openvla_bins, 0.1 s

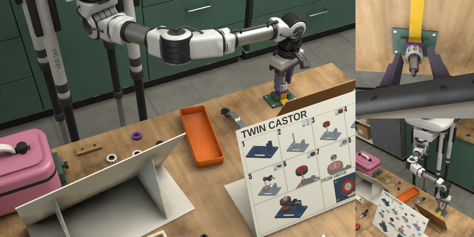R 352 -119 1537, 3 72 69, -76 46 -45, 44. Base. Camera 1055, -3 -73 -69

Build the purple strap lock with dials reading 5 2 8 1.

127 119 118 128 127 127 103 128 128 128
